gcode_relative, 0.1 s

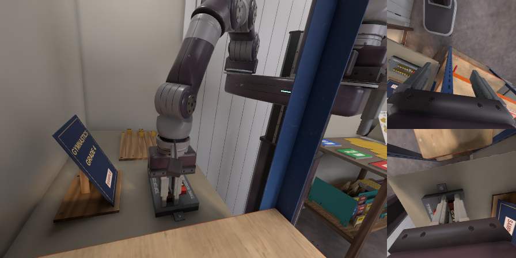R 491 24 889, -1 0 -100, 95 -31 -1, 17. L 269 209 1111, 0 0 -100, 0 100 0, 94. Base. Camera 672 307 1166, -60 -74 -30, -79 60 11

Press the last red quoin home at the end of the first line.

T1 G91 G1 X0.0 Y0.0 Z0.0 A0.0 B0.0 C0.0 S26.9
